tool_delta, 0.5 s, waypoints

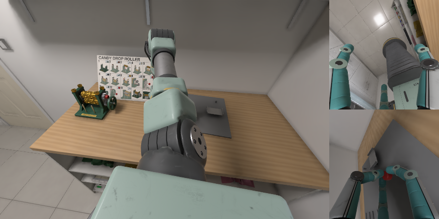R 167 519 550, 87 48 4, -48 88 -2, 12, tips 0 -9 142, 16 4 146, -16 4 146. L -423 151 -23, 0 100 0, 18 0 98, 142, tips 0 82 147, 71 -41 147, -71 -41 147. Base. Head -80 42. Camera 583, 0 67 74, 100 0 0

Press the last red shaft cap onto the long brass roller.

R500470484500501499488t500499501i488498495m513498495 L500500500 B500500500 E500500
